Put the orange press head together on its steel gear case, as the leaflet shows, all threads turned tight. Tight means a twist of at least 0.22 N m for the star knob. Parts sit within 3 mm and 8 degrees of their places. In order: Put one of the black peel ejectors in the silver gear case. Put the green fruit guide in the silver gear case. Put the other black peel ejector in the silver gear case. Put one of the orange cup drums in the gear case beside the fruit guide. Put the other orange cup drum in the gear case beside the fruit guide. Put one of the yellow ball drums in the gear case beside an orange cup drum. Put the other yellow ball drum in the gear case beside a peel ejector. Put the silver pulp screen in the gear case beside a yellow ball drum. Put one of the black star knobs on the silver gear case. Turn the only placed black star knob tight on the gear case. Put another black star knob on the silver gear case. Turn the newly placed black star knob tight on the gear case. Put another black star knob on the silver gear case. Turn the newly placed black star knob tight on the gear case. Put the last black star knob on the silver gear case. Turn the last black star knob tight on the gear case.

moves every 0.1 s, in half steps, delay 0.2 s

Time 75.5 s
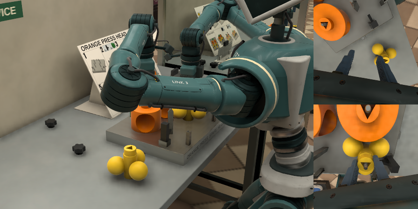C523 R527628567500600499528500596034e563559633 L488608519500600500524500403052e481571447

hold
hold
R501494498 L498502496500502500506
R500472500 L493512478
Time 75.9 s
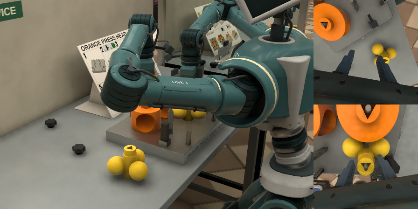C523 R527629567500600499528500596052e563559633 L488608519500600500524500403052e481571447

R499446504 L485526456500504500500
R500434518 L478536436500506500500
R502440541 L475542425500508500500
R499460571 L475546422500508500500
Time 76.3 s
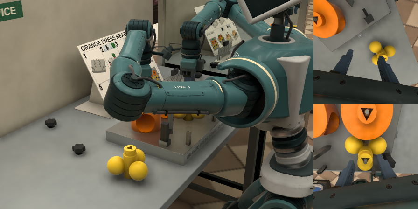C523 R527621568500600499528500596052e565557633 L485612512500600500522500402058e483574441

R500482595 L476544427499508502500
R500492603 L481536439499508502500
R499494605e564518537 L484528452
R499494602 L491514474498502499500
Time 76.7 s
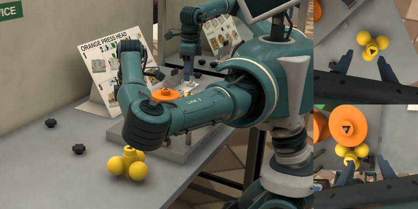C523 R527613584500600499528501596052e576557640 L480622496500600500516500401058e493582426

R499492602 L497504492
R500492603
R500494603
R500494601 L500500500
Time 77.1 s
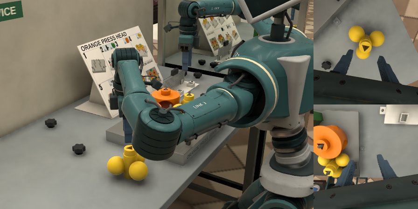C523 R527611607500600499528501596052e590562648 L479625491500600500514500401058e499584420

R499492602
R499492605e524506505
R500492601
R500492585
